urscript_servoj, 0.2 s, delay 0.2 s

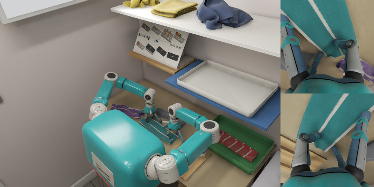R joints 94 24 -82 90 -85 81 -89, 417 2 13, -8 1 -100, 99 -13 -8, 41, tips 0 -28 123, 90 0 114, 0 27 122, -96 0 108. L joints 86 62 -85 113 -86 78 -104, 419 228 13, -8 1 -100, -98 -16 7, 40, tips 0 28 123, 96 0 109, 0 -26 122, -97 0 108. Torso joints 305. Base. Camera -386 -703 1153, 50 63 -59, 74 -67 -8
servoj([1.6336, 0.4244, -1.4381, 1.5646, -1.4854, 1.4054, -1.5598]) # right
rq_move(172) # right
set_thumb([0.000, -0.028, 0.123]) # right
set_index([0.090, 0.000, 0.114]) # right
set_middle([0.000, 0.027, 0.122]) # right
set_ring([-0.096, 0.000, 0.108]) # right
servoj([1.5015, 1.0879, -1.4805, 1.9709, -1.5071, 1.3554, -1.8076]) # left
rq_move(173) # left
set_thumb([0.000, 0.028, 0.123]) # left
set_index([0.096, 0.000, 0.109]) # left
set_middle([0.000, -0.026, 0.122]) # left
set_ring([-0.097, 0.000, 0.108]) # left
set_torso([0.305])
set_base([0.000, 0.000, 0.0000])

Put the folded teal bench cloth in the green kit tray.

servoj([1.6283, 0.4217, -1.4417, 1.5784, -1.4860, 1.4012, -1.5466]) # right
rq_move(213) # right
set_thumb([0.000, -0.019, 0.123]) # right
set_index([0.096, 0.000, 0.109]) # right
set_middle([0.000, 0.023, 0.123]) # right
servoj([1.4941, 1.0903, -1.4842, 1.9873, -1.5104, 1.3506, -1.7975]) # left
rq_move(214) # left
set_thumb([0.000, 0.019, 0.123]) # left
set_index([0.096, 0.000, 0.108]) # left
set_middle([0.000, -0.024, 0.123]) # left
set_ring([-0.096, 0.000, 0.109]) # left
